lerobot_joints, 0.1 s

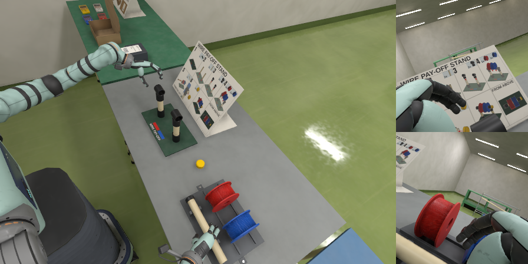R joints -5 39 30 118 81 -65 28, 442 -428 87, 43 36 -83, 90 -20 38, 45, tips 13 11 105, 18 68 105, 3 68 105. L joints 60 44 -19 82 88 -67 39, 662 168 221, 16 -54 -83, -93 20 -32, 58, tips 13 -4 104, 18 -75 105, 3 -74 105. Torso joints 238. Base. Camera 260 -496 833, 47 41 -78, 74 -66 9
{"right_j1.pos": -5.4, "right_j2.pos": 38.9, "right_j3.pos": 30.2, "right_j4.pos": 118.1, "right_j5.pos": 81.0, "right_j6.pos": -64.7, "right_j7.pos": 27.9, "right_grip.pos": 55, "right_thumb_x.pos": 12.6, "right_thumb_y.pos": 10.8, "right_thumb_z.pos": 104.8, "right_index_x.pos": 17.9, "right_index_y.pos": 67.7, "right_index_z.pos": 105.3, "right_middle_x.pos": 3.5, "right_middle_y.pos": 68.1, "right_middle_z.pos": 105.3, "left_j1.pos": 59.9, "left_j2.pos": 44.4, "left_j3.pos": -19.3, "left_j4.pos": 82.1, "left_j5.pos": 87.9, "left_j6.pos": -67.2, "left_j7.pos": 39.2, "left_grip.pos": 72, "left_thumb_x.pos": 12.6, "left_thumb_y.pos": -4.1, "left_thumb_z.pos": 104.4, "left_index_x.pos": 18.1, "left_index_y.pos": -74.6, "left_index_z.pos": 105.3, "left_middle_x.pos": 3.5, "left_middle_y.pos": -74.3, "left_middle_z.pos": 105.5, "t1.pos": 238.2, "forward.pos": 0.0, "left.pos": 0.0, "turn_left.pos": 0.0}

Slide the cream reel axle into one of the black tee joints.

{"right_j1.pos": -4.7, "right_j2.pos": 38.1, "right_j3.pos": 29.1, "right_j4.pos": 117.5, "right_j5.pos": 79.7, "right_j6.pos": -64.2, "right_j7.pos": 27.5, "right_grip.pos": 56, "right_thumb_x.pos": 12.7, "right_thumb_y.pos": 10.4, "right_thumb_z.pos": 104.8, "right_index_x.pos": 17.9, "right_index_y.pos": 67.7, "right_index_z.pos": 105.4, "right_middle_x.pos": 3.5, "right_middle_y.pos": 67.9, "right_middle_z.pos": 105.4, "left_j1.pos": 60.0, "left_j2.pos": 44.4, "left_j3.pos": -19.3, "left_j4.pos": 82.0, "left_j5.pos": 88.0, "left_j6.pos": -67.2, "left_j7.pos": 39.1, "left_grip.pos": 72, "left_thumb_x.pos": 12.7, "left_thumb_y.pos": -3.6, "left_thumb_z.pos": 104.4, "left_index_x.pos": 18.0, "left_index_y.pos": -74.5, "left_index_z.pos": 105.3, "left_middle_x.pos": 3.5, "left_middle_y.pos": -74.5, "left_middle_z.pos": 105.5, "t1.pos": 238.2, "forward.pos": 0.0, "left.pos": -0.2, "turn_left.pos": 0.0}
